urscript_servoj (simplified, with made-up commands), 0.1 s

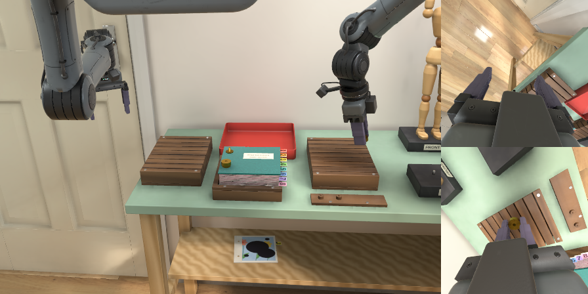R joints 71 63 -122 114 -50 -41 -115, 313 -386 119, 13 -23 -96, -92 32 -20, 25. L joints -2 3 8 103 16 -102 7, 410 333 147, 0 0 -100, 50 -87 0, 94. Torso joints 532. Base. Camera -773 -166 599, 90 13 -43, 12 -99 -4
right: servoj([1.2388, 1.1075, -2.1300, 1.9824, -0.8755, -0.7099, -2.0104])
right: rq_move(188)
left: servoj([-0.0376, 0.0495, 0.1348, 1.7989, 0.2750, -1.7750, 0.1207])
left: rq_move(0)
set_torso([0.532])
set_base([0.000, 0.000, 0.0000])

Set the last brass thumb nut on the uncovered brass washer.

right: servoj([1.2529, 0.9980, -2.1356, 2.0373, -0.9183, -0.7175, -2.1955])
right: rq_move(209)
set_base([0.000, 0.000, 0.0001])
